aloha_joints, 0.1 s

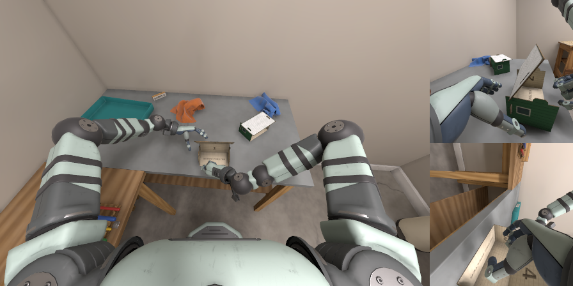R joints 93 25 43 130 -18 56 -143, 409 5 41, 70 -4 -72, 10 99 5, 34, tips 12 7 92, 12 71 93, 5 37 62, -8 34 55. L joints 98 27 29 70 -35 -45 -32, 520 83 69, -49 -51 -70, -64 76 -11, 81, tips 13 10 103, 18 -88 105, 3 -90 105, -11 -90 102. Torso joints 770. Base. Head 0 55. Camera 128 2 632, 57 0 -82, 0 -100 0
[1.702, 0.475, 0.506, 1.219, -0.613, -0.781, -0.552, 1.00, 0.013, 0.010, 0.103, 0.018, -0.088, 0.105, 0.003, -0.090, 0.105, -0.011, -0.090, 0.102, 1.628, 0.443, 0.751, 2.276, -0.308, 0.980, -2.494, 0.42, 0.012, 0.007, 0.092, 0.012, 0.071, 0.093, 0.005, 0.037, 0.062, -0.008, 0.034, 0.055, 0.770, 0.000, 0.000, 0.000, -0.001, 0.961]

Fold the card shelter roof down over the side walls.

[1.795, 0.420, 0.449, 1.189, -0.598, -0.831, -0.604, 1.00, 0.013, 0.010, 0.104, 0.018, -0.090, 0.105, 0.003, -0.090, 0.105, -0.011, -0.091, 0.102, 1.612, 0.375, 0.765, 2.159, -0.204, 0.954, -2.402, 0.42, 0.012, 0.007, 0.092, 0.013, 0.071, 0.093, 0.005, 0.037, 0.062, -0.008, 0.034, 0.055, 0.770, 0.000, 0.000, 0.000, 0.000, 0.959]
